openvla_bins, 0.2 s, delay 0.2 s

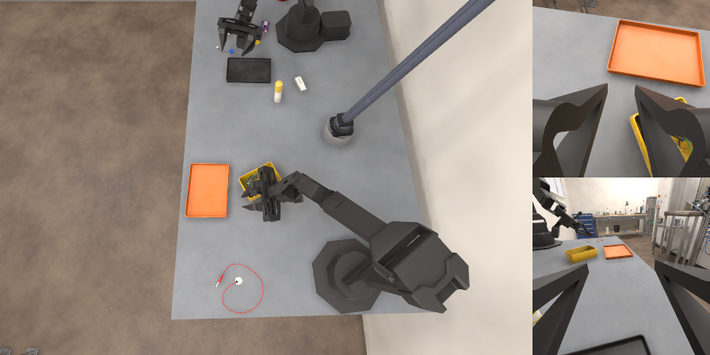R -110 -417 875, -24 94 -25, -97 -24 2, 66. L -59 70 775, -71 29 64, -11 -95 31, 27. Camera 847, 2 -31 -95

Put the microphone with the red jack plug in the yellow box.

128 128 128 128 128 128 255 124 143 122 123 108 112 138
